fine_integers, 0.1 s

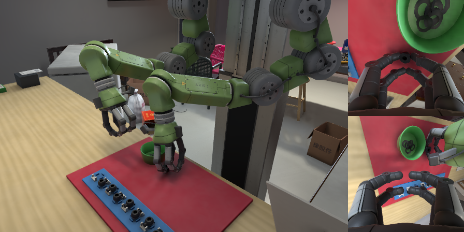R 462 -107 110, -2 43 -90, -2 90 43, 10, tips 19 -13 130, 18 13 131, -18 13 130, -18 -12 130. L 396 44 30, 4 25 -97, -95 -28 -11, 17, tips 19 16 146, 18 -18 146, -18 -7 143, -18 7 142. Base. Camera 808 474 508, -62 -64 -45, -72 70 0
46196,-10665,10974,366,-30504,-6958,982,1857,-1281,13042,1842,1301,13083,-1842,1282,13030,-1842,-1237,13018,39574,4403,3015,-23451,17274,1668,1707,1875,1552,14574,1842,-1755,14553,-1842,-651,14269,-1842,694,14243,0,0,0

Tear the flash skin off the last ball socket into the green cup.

46182,-10662,10983,367,-30503,-6967,985,1858,-1232,13041,1842,1266,13080,-1842,1257,13038,-1842,-1247,13012,39589,4442,2959,-23373,17376,1669,1771,1875,1648,14569,1842,-1855,14553,-1842,-751,14269,-1842,794,14243,-3,15,1
